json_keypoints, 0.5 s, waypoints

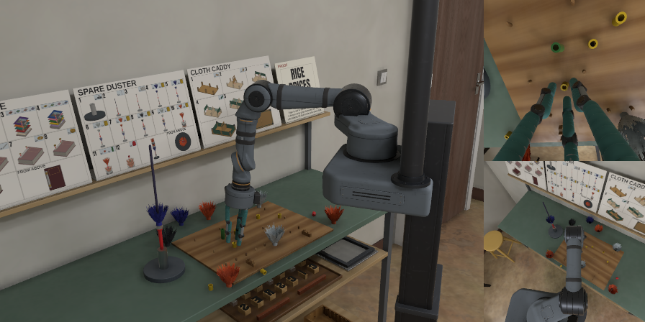R 531 -67 41, 12 9 -99, 9 -99 -8, 32. Base. Camera -136 1270 888, 40 -85 -35, -91 -41 -4
{"arm": {"points": [517.3, -77.9, 160.1, 529.0, -41.4, 43.5, 533.4, -92.6, 39.3]}, "base": [0.0, 0.0, 0.000]}

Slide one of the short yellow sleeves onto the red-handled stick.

{"arm": {"points": [518.8, -76.8, 145.0, 531.4, -40.3, 28.5, 535.7, -91.5, 24.3]}, "base": [0.1, 0.0, 0.000]}
